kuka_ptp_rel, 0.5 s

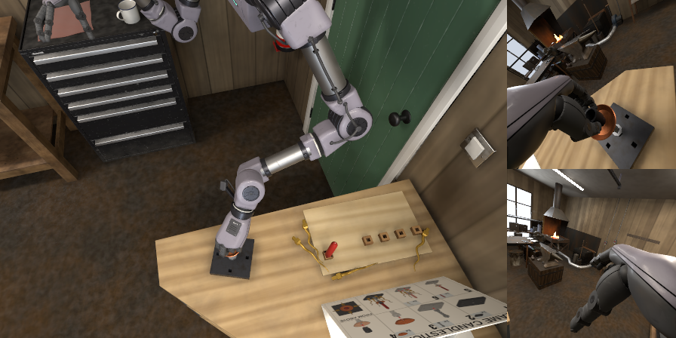R joints 17 5 135 38 -90 12, 503 -147 538, 22 52 -83, 88 26 40, 96, tips 15 -12 123, 26 105 124, 5 106 125, -16 106 122, -40 102 103. L joints -31 27 105 -9 -48 59, 301 453 163, 0 0 -100, -82 -57 0, 22, tips 15 -29 124, 22 -66 126, 5 -66 125, -11 -40 65, -27 -38 58. Torso joints 754. Base. Camera 354 775 1100, -21 -48 -85, -91 42 -1

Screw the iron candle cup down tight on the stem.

R: PTP_REL {A1 0.06, A2 0.04, A3 -0.04, A4 0.03, A5 0.01, A6 0.02}
L: PTP_REL {A1 -4.39, A2 14.91, A3 0.27, A4 38.37, A5 18.40, A6 -48.32}
L: GRIP(5.7)
L: SET_thumb({thumb_x -0.3, thumb_y 2.0, thumb_z 1.2})
L: SET_index({index_x -0.1, index_y 0.3, index_z 0.2})
L: SET_middle({middle_x 0.0, middle_y -0.3, middle_z 0.7})
L: SET_ring({ring_x -0.1, ring_y -0.1, ring_z -4.5})
L: SET_little({little_x -0.1, little_y 0.0, little_z -2.7})
